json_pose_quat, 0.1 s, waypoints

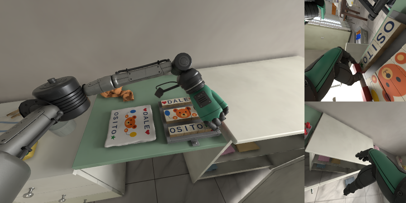R 353 -408 312, 0 0 -100, 100 0 0, 96, tips 15 -12 123, 21 106 124, 4 106 125, -13 107 122, -28 104 102. L 471 -101 47, 20 -54 -82, 93 36 -1, 14, tips 15 -26 124, 15 -66 126, 7 -45 63, -10 -42 56, -22 -42 51. Base. Head 15 28. Camera 213 23 375, 68 22 -70, 24 -97 -7
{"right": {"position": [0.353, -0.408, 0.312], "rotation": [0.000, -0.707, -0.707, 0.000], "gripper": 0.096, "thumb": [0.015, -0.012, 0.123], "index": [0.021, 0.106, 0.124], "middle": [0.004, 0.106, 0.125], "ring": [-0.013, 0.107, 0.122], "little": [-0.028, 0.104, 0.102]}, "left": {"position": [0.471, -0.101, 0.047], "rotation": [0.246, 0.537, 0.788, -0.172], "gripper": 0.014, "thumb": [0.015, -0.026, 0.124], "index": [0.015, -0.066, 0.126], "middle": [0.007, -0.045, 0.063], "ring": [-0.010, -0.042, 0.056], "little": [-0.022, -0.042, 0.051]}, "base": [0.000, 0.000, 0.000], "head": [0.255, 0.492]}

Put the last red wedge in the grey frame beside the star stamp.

{"left": {"position": [0.472, -0.101, 0.049], "gripper": 0.020, "thumb": [0.016, -0.022, 0.124], "index": [0.015, -0.070, 0.126], "ring": [-0.011, -0.043, 0.056]}, "base": [0.000, -0.001, -0.001], "head": [0.248, 0.492]}
